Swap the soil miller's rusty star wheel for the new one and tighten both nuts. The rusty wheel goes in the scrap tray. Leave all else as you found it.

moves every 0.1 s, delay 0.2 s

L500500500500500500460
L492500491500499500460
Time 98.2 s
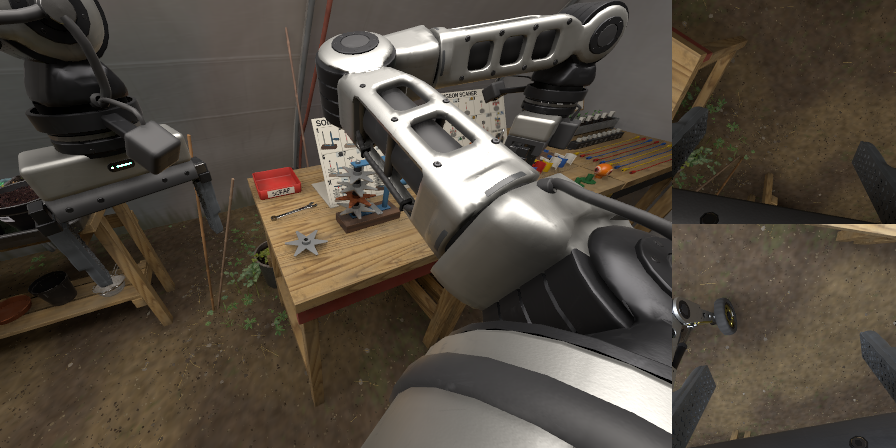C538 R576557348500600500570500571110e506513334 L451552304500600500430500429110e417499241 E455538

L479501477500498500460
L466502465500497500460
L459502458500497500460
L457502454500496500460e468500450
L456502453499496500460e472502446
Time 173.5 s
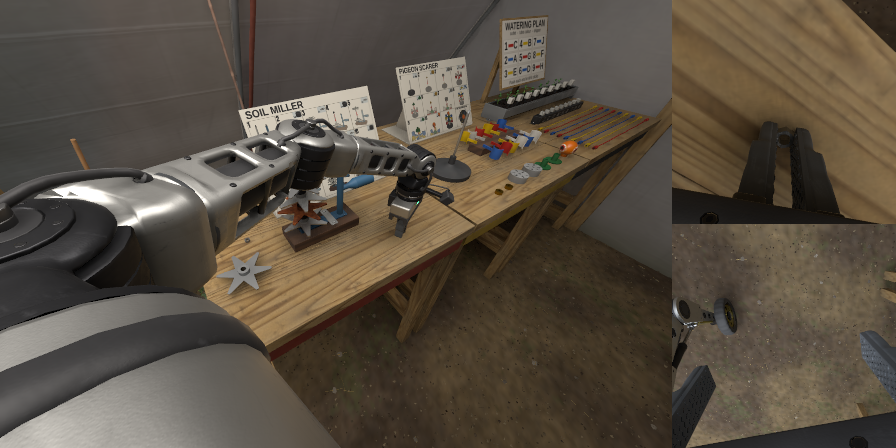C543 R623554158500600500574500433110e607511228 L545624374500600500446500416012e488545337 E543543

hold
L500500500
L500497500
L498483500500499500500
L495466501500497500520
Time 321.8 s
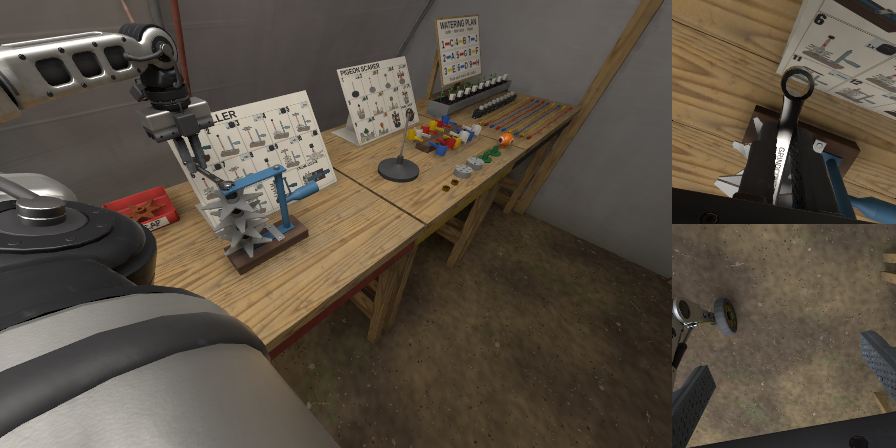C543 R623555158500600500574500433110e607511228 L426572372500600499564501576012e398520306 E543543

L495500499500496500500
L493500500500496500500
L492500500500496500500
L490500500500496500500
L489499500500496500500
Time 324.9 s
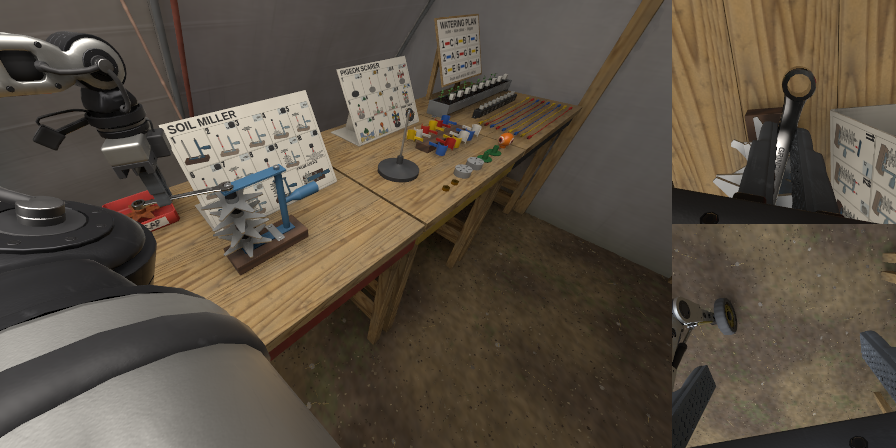C543 R623555158500600500574500433110e607511227 L422572344500600500461500592012e391508279 E542543

L498500536502534500500e504514529
L502500537503535500500e505515529
L507500537503535500500e507514529
L511500536503534500500
L516500535503535499500
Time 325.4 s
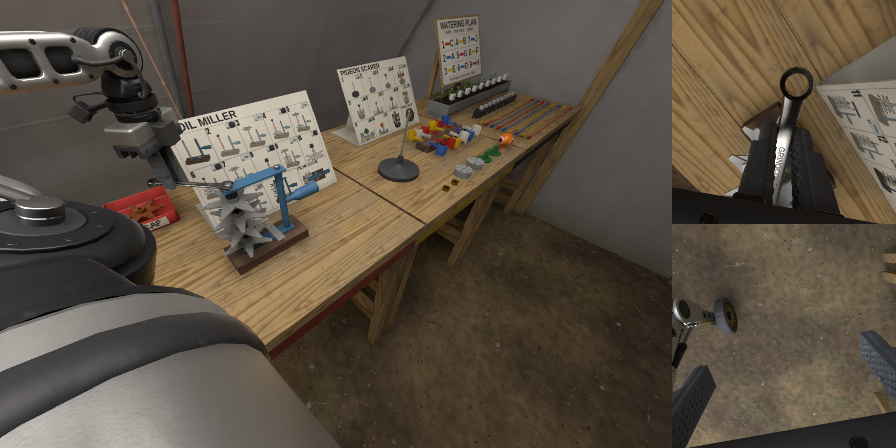C543 R623555158500600500574500433110e607511228 L420572358500600498517502599013e393514293 E542543

L520500533503535499500
L524500531503535499500
L529500528503536498500
L532500525503535497500
L532500521502532497500
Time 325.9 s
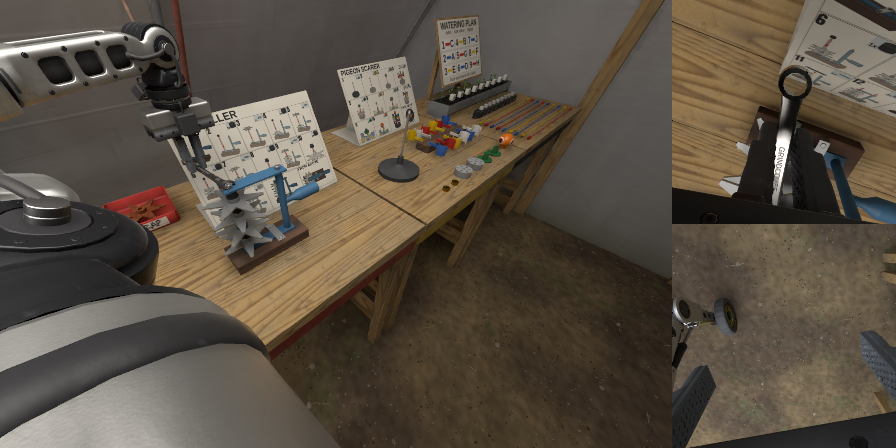C543 R623555158500600500574500433110e607511228 L427572373498600498571503571013e400521309 E543543

L532500516502529497500
L533500513502527496500
L533500511502525496500
L527500508502517496500
hold
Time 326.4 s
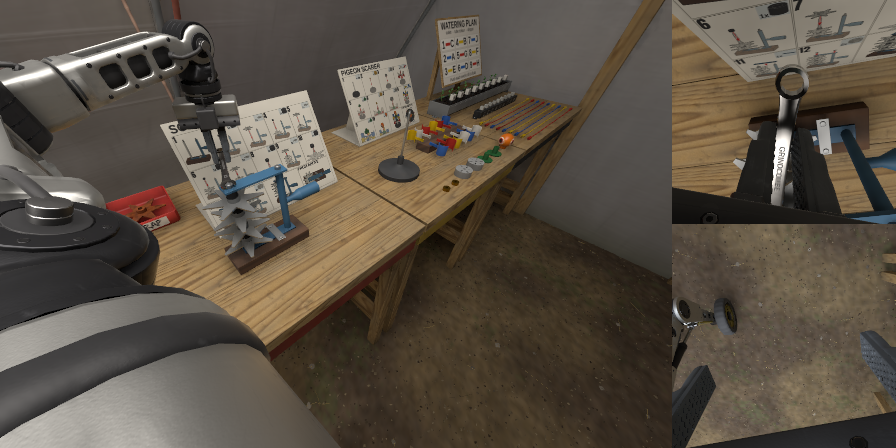C543 R623554158500600500574500433110e607511228 L438572381497600498596504526014e407527319 E542543

hold
hold
L518500504502507496500
L520500504502508496500
L519500504501507496500
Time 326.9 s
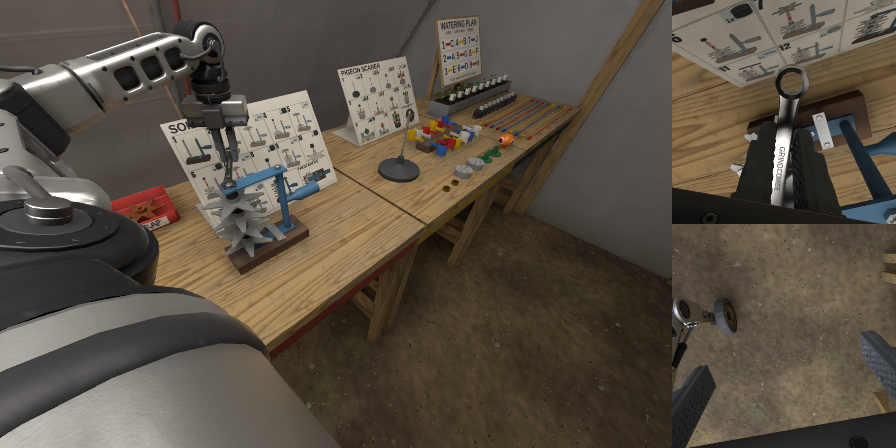C543 R623554158500600500574500433110e607511228 L441572382497600499599504514014e409528321 E542543

hold
hold
L518500503502507495500
L520500503502508495500
L519500503501507496500
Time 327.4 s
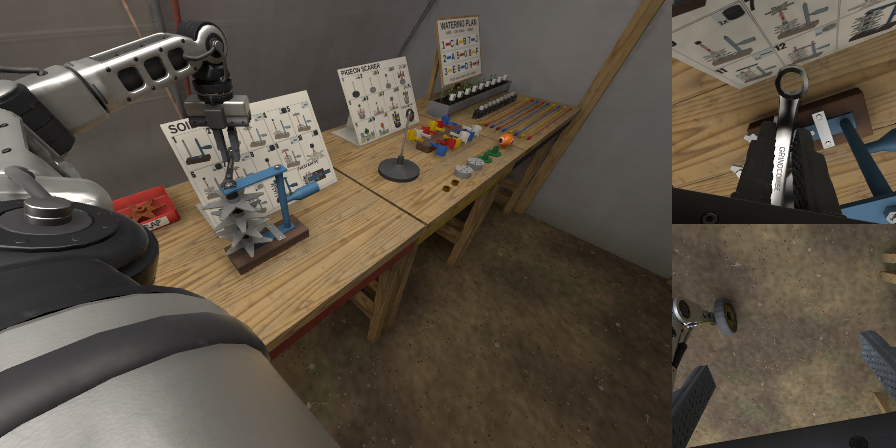C543 R623554158500600500574500433110e607511228 L441572382496600499599504511014e409529321 E542543

hold
hold
hold
L519499503501506495500
L520499503501508495500
hold
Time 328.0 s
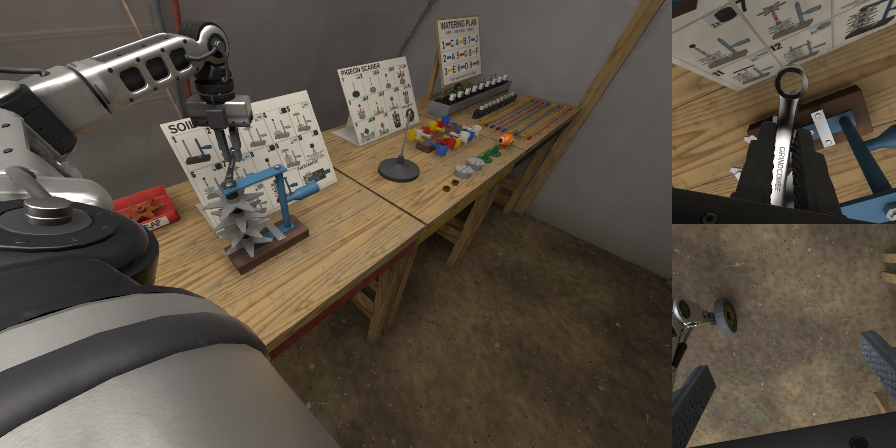C543 R623554158500600500574500433110e608511228 L443572382496600499600504507014e410529321 E542543

hold
hold
L519499502501506496500
L520499502501507496500
hold
L519499502502506495500
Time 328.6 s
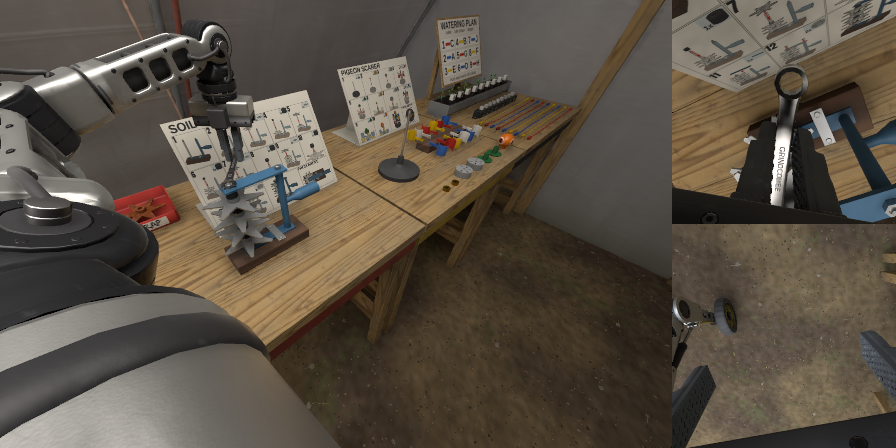C543 R623554158500600500574500433110e608511228 L443572382496600499600504504014e410530322 E542543

hold
L519499502501505495500
hold
L518499502501504495500
L514499502501500495500
L510499502501495495500
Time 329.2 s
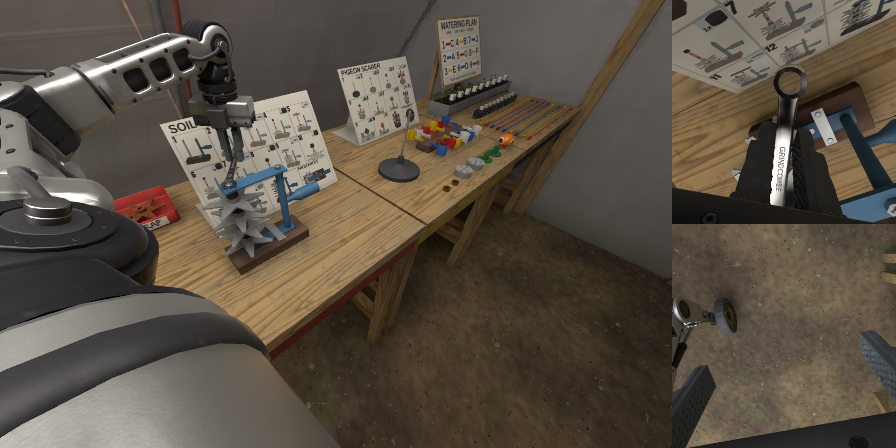C543 R623554158500600500574500433110e608511228 L443572382496600499600504503014e410530322 E543543

L505499501501492496500
L501499500501492497500
L499500501501494498500
R501500501 L496500502501495498500
L494500504500495499500
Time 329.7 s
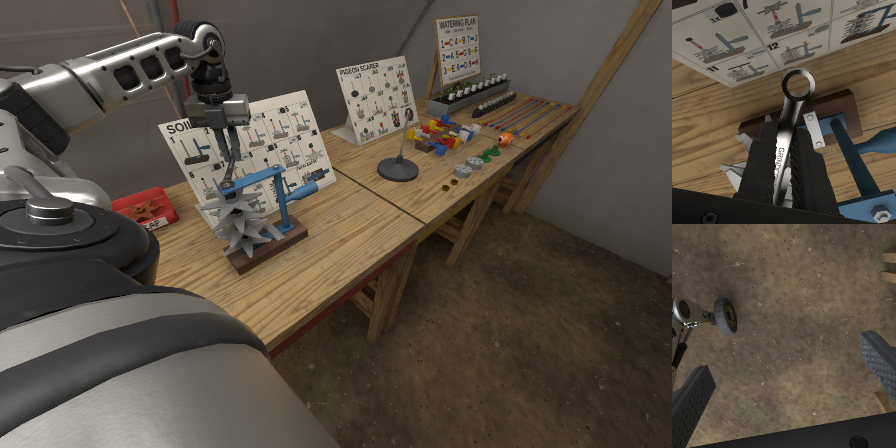C543 R623555158500600500574500433110e607511227 L442572382499600500599501516012e407528320 E542543

R500500501 L493500506500496500500
L493500507500497500500
L492499507500497500500
R500500499 L495499505500498500500
L500500502
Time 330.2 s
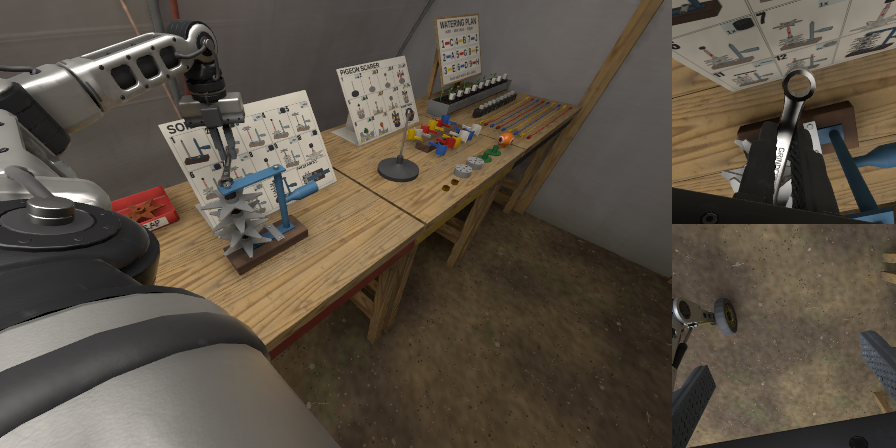C543 R623555158500600500574500433110e607511228 L438572385500600500597500524012e408529320 E542543

R500500499 L501500500
hold
L500498500
L501489501
L504481502500501500500
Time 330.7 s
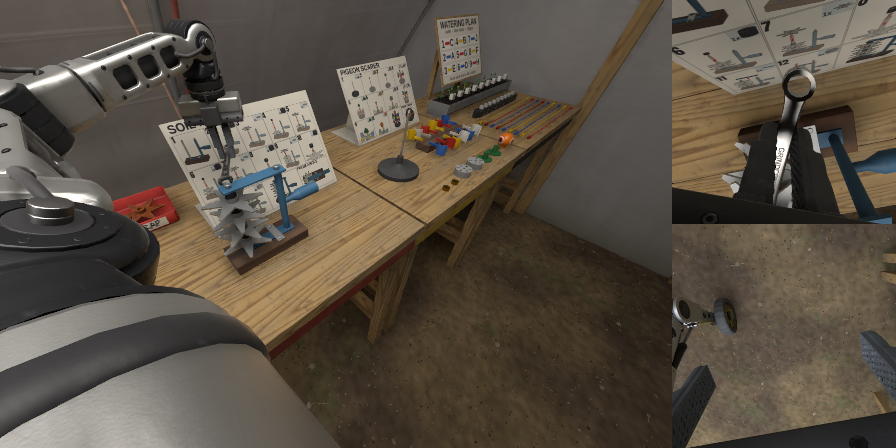C543 R623555158500600500574500433110e607511227 L438572386500600500597500524012e408529321 E542543

L514484507500504500500
L524491514500507500500
L536495520500510501500e535512528
L544496524500513501500e544508529
L547498527500514500500
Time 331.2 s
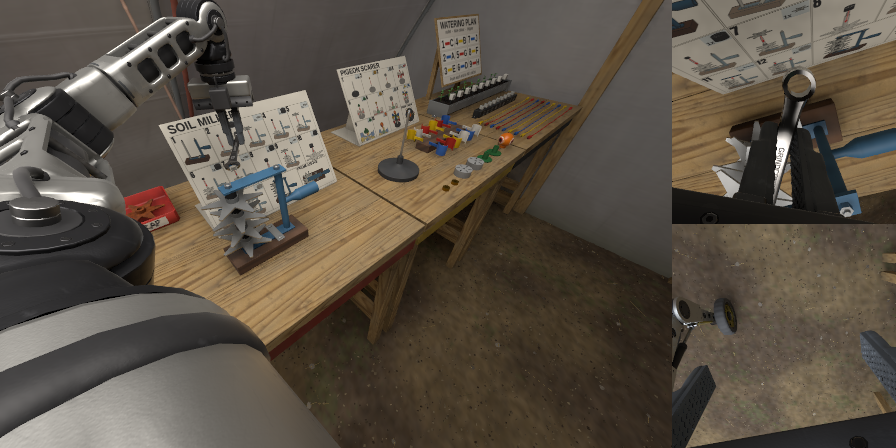C543 R623555158500600500574500433110e607511227 L446565390501600500599499516012e415533327 E542543

L544502527500515500500
L535506521501513500500
L524511515501509500500
L512516509501505500500
L505518504
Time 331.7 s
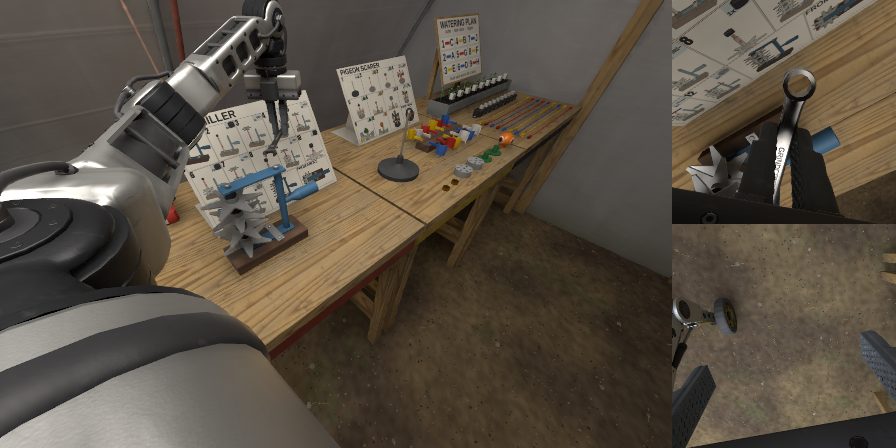C543 R623555158500600500574500433110e607511227 L469567404500600499599500490012e443534341 E542543

L501512501
hold
hold
L501499496
L501499493499501500500
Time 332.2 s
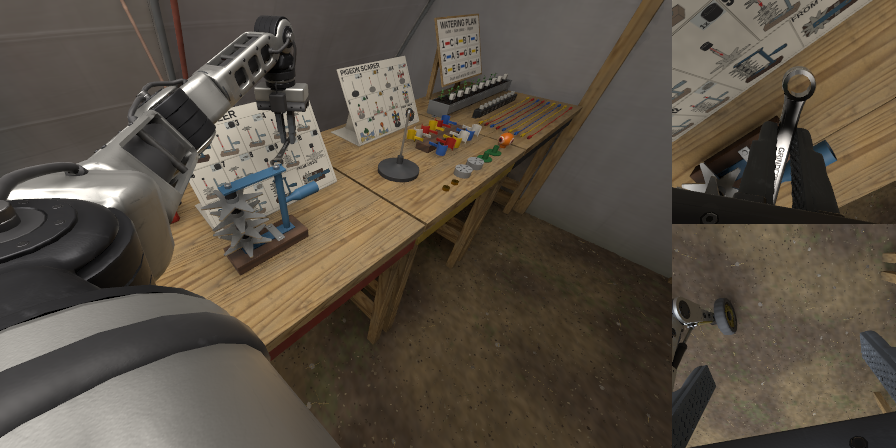C543 R623555158500600500574500433110e607511227 L470572405500600500599500488012e443536341 E543543

L502500493499502500500
L504500493499502500500
L504499495500503500500
L504500495500503500500
L504500495500503500500
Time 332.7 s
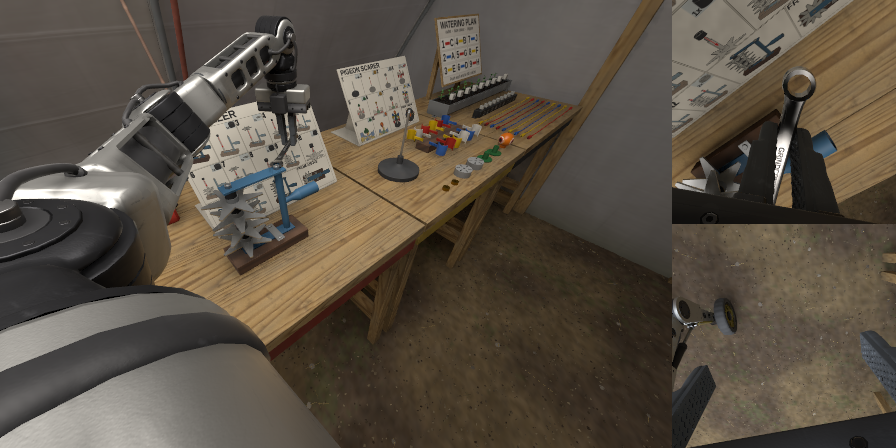C543 R623555158500600500574500433110e607511227 L472572402500600500599500484012e441537340 E543543

L504500496500503500500
hold
hold
hold
L513499496500513499500
L525499491500527499500
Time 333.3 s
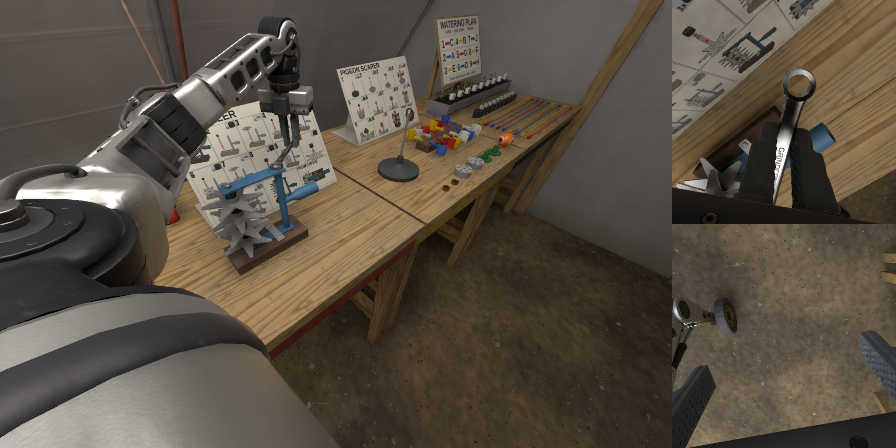C543 R623555158500600500574500433110e607511227 L473572400500600500598500480012e440538340 E542543

L529499486499532500500
L528499483499533500500
L526499479499533499500
L524499476499533499500
L521500473499533499500
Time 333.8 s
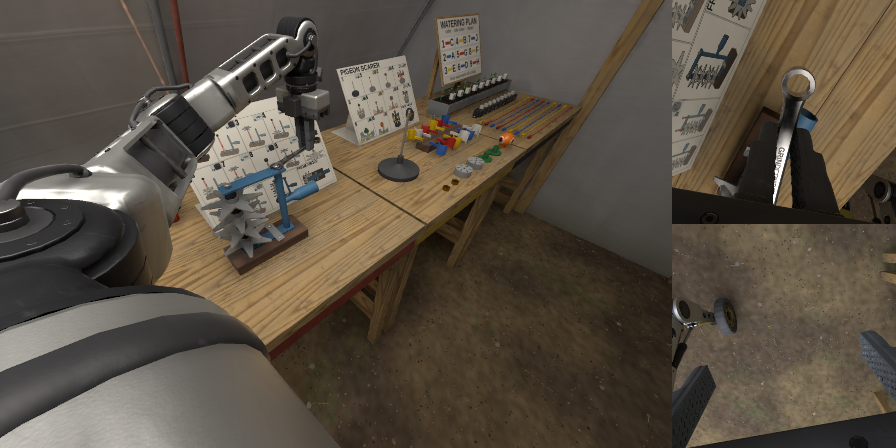C543 R623555158500600500574500433110e607511227 L484572395499600500580501440012e442538340 E542543

L518499471499533500500e493498498
L514499468499533500500e489496497
L511499467498534499500
L507500465498534500500
L503499464498534500500
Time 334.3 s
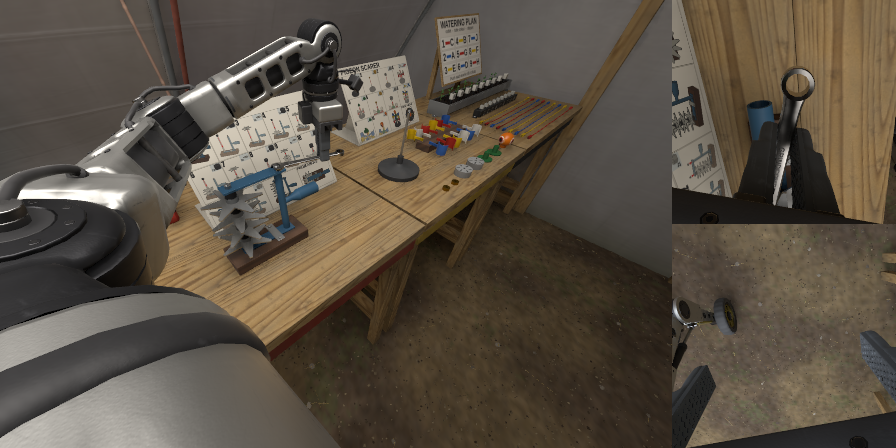C543 R623555158500600500574500433110e607511227 L494572382500600502532502405012e439538339 E543543

L498499464497534500500
L494499464497535501500
L490499464498535501500
L485499465498535501500
L481500467498535502500
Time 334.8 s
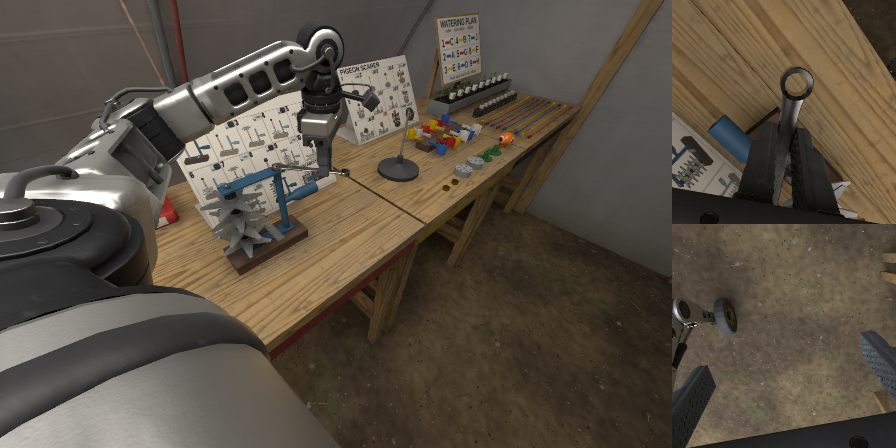C543 R623555158500600500574500433110e607511227 L495572366501600502472502404013e431538336 E542543

L477500470497535502500
L473500472497535502500
L470500475498534503500
L470500479498530503500
L471500484498527504500
